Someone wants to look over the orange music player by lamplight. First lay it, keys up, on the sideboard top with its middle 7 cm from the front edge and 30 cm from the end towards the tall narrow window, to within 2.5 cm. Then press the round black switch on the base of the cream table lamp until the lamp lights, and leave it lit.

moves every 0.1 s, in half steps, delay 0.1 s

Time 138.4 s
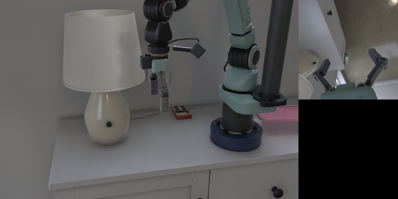C522 R504564406500600500518500402092e548492452

hold
R502506514500504500500
R506514534501508502500
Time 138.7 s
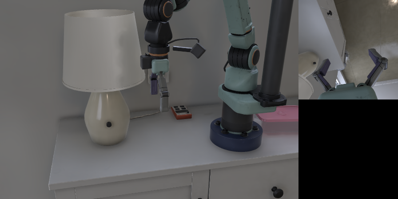C522 R504565406500600500518500402092e548492452

R512526565503518503500
R515534589504530505500
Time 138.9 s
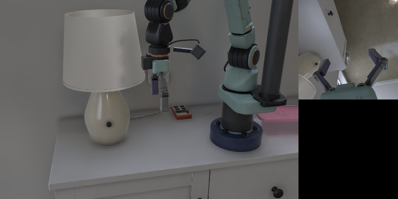C522 R505567411499600500514501401092e550491455

R518542610504540505500
R516544619504544505500
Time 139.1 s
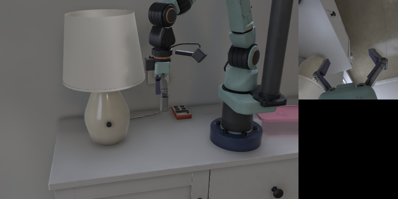C522 R507570420498600502503502400092e553488459

R516546623504544507500
R514546624504544507500
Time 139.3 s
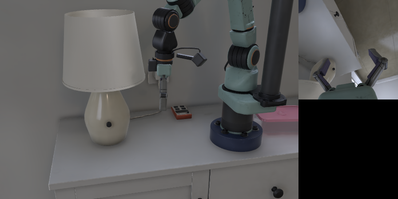C522 R508574430496600503489503401092e555487463

R511548622504544507500
R509548623506544506500
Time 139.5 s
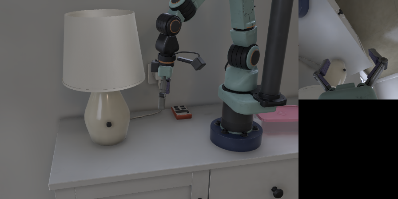C522 R509578441494600505475503403092e557486466

R507548623506544506500
R505546624506544506500
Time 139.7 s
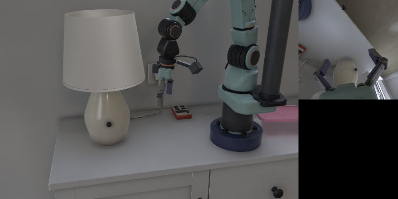C522 R510583452493600507463504407092e558486469

R505548622504546507500
R505548622504546507500
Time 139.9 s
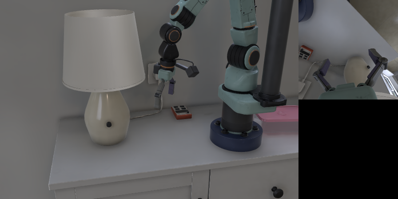C522 R510587463492599510450505413092e557486470

R505550622506544506500
R505548622506544506500
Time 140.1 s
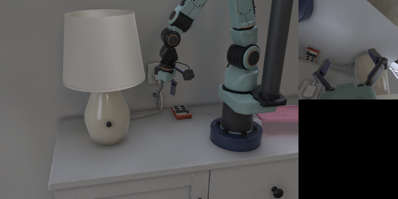C522 R511591474492599512438504421092e554486471

R509550621506544506500
R511550622506544506500
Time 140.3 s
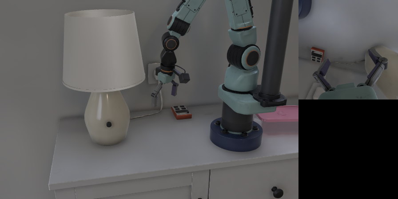C522 R511596485492599515428504430092e549487471

R519550620506544506500
R525550620506544506500
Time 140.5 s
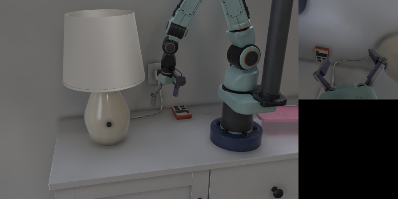C522 R512600495492598517420504441092e542490473

R535548617504544507500
R544548614506544506500
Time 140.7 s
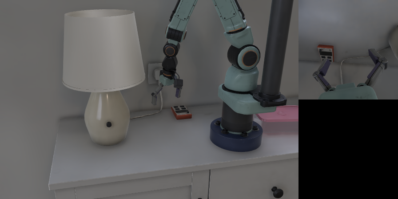C522 R515605506493598520412503452092e536493477

R552546607506544506500
R560544598506542506500e442546562
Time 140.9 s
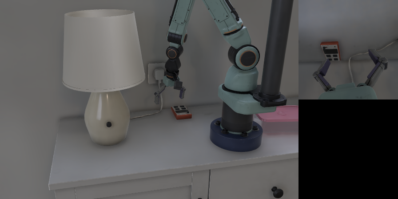C522 R520609516494597522407502465092e530497482

R559538580504536505500
R548530558503528503500
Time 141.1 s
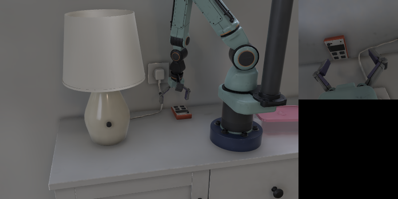C522 R525613524495597524403501476092e526501487

R531520532503516501500
R515510514503508501500
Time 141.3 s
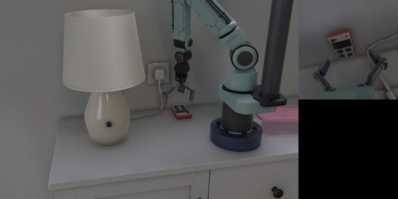C522 R529615527496597525402500483092e524503491

hold
hold
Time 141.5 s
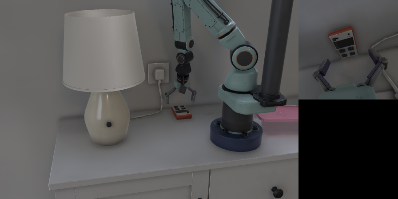C522 R529615528496597526401500484092e523504492

R502504499
R505520496500498500500
R511540495498496501500
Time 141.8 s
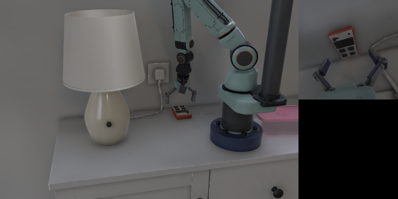C522 R529616528496596526401500484092e522505492

R510552497
R506550500
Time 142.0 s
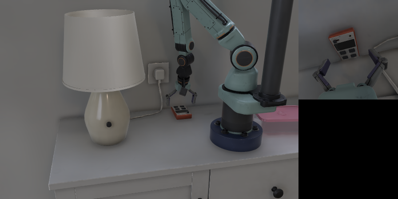C522 R530620527495597525402500482092e519509495

R501532504
hold
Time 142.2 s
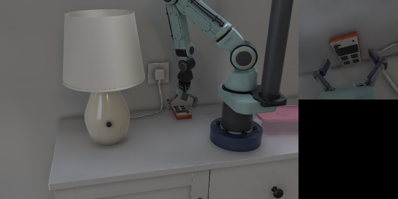C522 R531624527495597525402500482092e516513497

hold
R500500500500500500460
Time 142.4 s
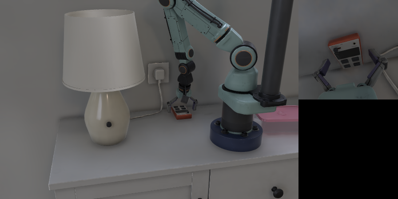C522 R531625528495597525402500482092e516514497

R500500500500500500460
R500500500500500500460
hold
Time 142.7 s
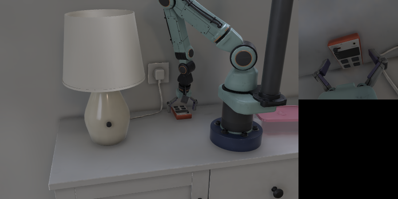C522 R531625528495597525402500482090e516514497

R500500500500500500463
hold
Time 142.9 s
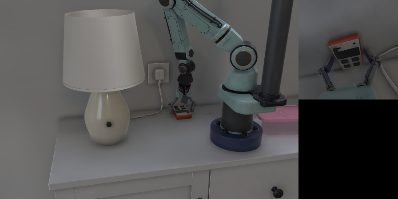C522 R531625528495597525402500482062e516513497

hold
hold
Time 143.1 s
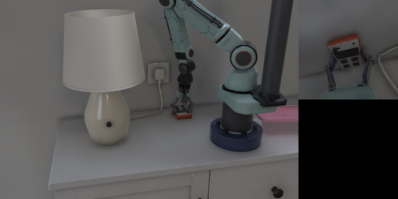C522 R531625528495597525402500482061e516513497

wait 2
R497476499
R495452491497502497500
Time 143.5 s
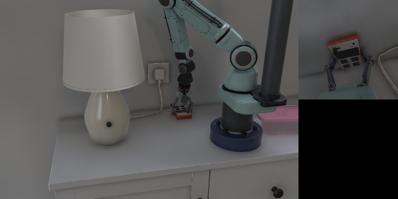C522 R531624528495597525402500482061e516513497

R484430463493504492500
R472428431487508485500
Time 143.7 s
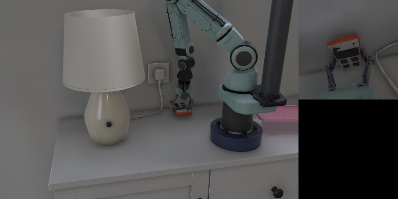C522 R530618526497597524401501483061e521506493

R466444399483510480500
R466466379480514477500
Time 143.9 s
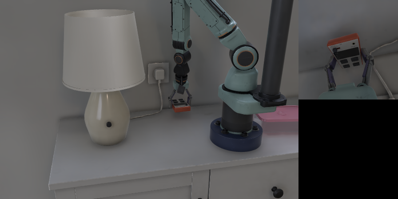C522 R527612518503598519401506486061e526500484

R467486368480514477500
R466494366481512481500
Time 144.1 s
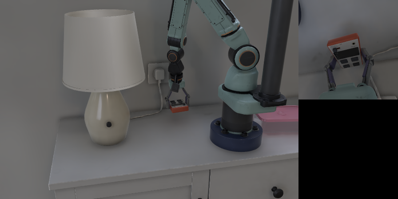C522 R524611506511599513401512490061e528498478

R464502367
R459508368497504497500
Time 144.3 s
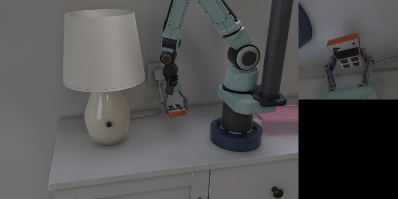C522 R521610495515598508402516492061e529497473

R454516368506498506500
R449522371512494513500
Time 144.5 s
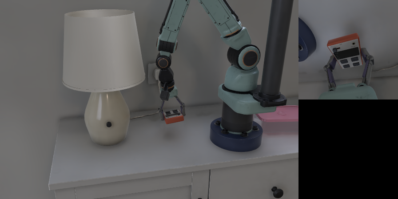C522 R517612483515598509402516492061e529498467

R445528377517490520500
R442534382520488523500
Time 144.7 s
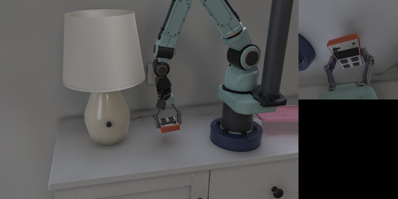C522 R512614472510598515401511490061e528500460

R442540388520488523500
R446544400516490518500
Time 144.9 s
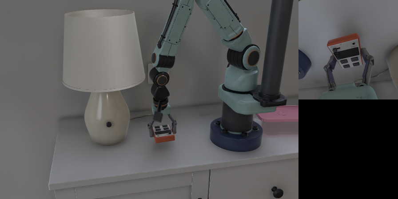C522 R507617462502598521401505487061e528504451

R457540423510494512500
R470534451504496507500
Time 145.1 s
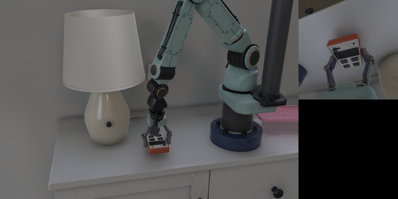C522 R502621454498597525401502484061e526509445

R483524474
R491516486501498502523
